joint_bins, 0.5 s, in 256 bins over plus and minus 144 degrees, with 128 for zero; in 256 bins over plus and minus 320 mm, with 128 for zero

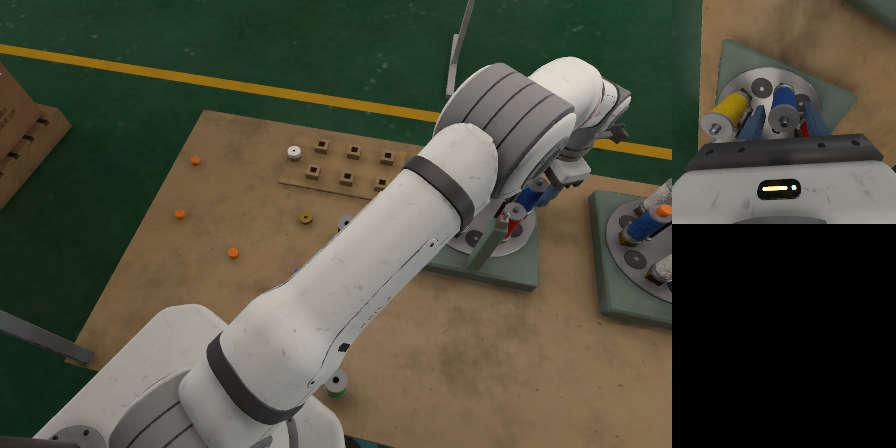R joints 12 63 60 0 57 27, 750 -146 938, 0 0 -100, -63 -78 0, 54. Torso joints 611. Base. Camera 130 -116 1605, 40 31 -86, 60 -80 -1

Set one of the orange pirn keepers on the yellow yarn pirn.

128 125 128 128 131 128 126 128 128 128 128
